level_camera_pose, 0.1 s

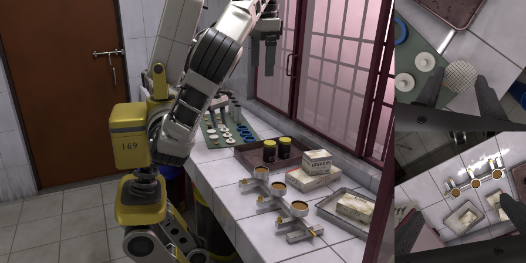R 162 182 832, 0 100 0, -12 0 99, 110. L 83 548 1344, 16 97 -18, -76 1 -65, 45. Base. Camera 1506, -1 40 92, 100 4 0
R540546458500600500488500599110 L521637586516597482424501435045 B500500500

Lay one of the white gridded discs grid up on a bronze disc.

R540545458 L525635573516597482424500435040
